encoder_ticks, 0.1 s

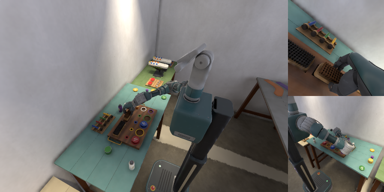R joints 35 50 -58 119 22 -74 62, 489 -135 879, 0 1 -100, 100 0 0, 33, tips 15 23 124, 24 70 126, 6 70 125, -10 42 56, -22 41 51. Torso joints 752. Base. Camera 84 564 1754, 28 -71 -64, -92 -39 3
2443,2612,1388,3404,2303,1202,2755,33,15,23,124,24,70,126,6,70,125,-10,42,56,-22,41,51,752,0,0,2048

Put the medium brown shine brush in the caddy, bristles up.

2443,2610,1387,3398,2302,1207,2751,18,17,43,119,23,61,123,5,60,122,-10,42,56,-21,41,51,752,0,0,2048
